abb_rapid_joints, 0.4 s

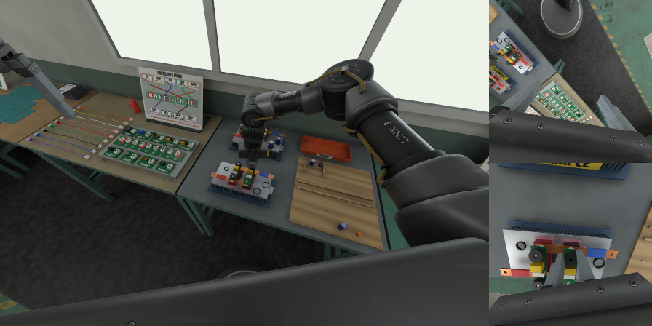R joints 93 8 -118 80 -63 7 -9, 560 -104 947, 0 0 -100, -13 -99 0, 23. L joints 161 37 -130 115 -80 51 165, 400 321 1362, 0 0 -100, -22 98 0, 110. Torso joints 846. Base. Camera 124 -10 1534, 61 -8 -79, -14 -99 0
T_ROB_R: MoveAbsJ [92.7,8.0,-118.5,80.1,-62.7,7.3,-9.3], vmax, fine, tool0;
T_ROB_R: g_MoveTo 23.2;
T_ROB_L: MoveAbsJ [160.5,37.1,-130.3,114.8,-79.6,50.6,164.9], vmax, fine, tool0;
T_ROB_L: g_MoveTo 110.0;
Set_torso [845.7];
Set_base [0.0,0.0,0.0];

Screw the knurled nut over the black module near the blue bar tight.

T_ROB_R: MoveAbsJ [92.9,7.6,-119.1,80.0,-62.1,7.7,-16.8], vmax, fine, tool0;
T_ROB_R: g_MoveTo 17.5;
T_ROB_L: MoveAbsJ [160.6,37.1,-130.3,114.8,-79.6,50.7,165.0], vmax, fine, tool0;
